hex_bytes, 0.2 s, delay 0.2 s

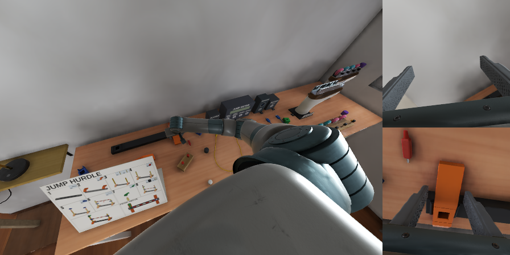R -105 744 492, -13 93 35, -94 0 -35, 69. L -632 166 -21, -3 13 99, 99 16 0, 128. Base. Head -34 53. Camera 783, 0 80 60, 100 0 0

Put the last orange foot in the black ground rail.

7C68357D67B886A9977688028037FC800800800000800800800800800
